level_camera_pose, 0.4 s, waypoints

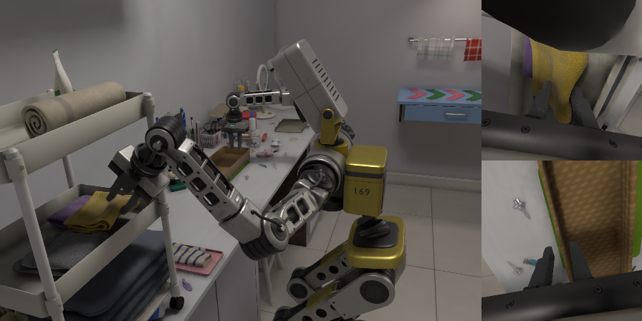R -56 624 1706, -1 100 0, -93 -1 38, 25. L -280 398 789, -61 76 24, 70 65 -28, 31. Base. Camera 1492, -2 37 93, 100 6 0
R486656677499600500407499538025 L430600447439576524570565472031 B500500500

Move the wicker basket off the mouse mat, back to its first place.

L434593445429565528561576476031
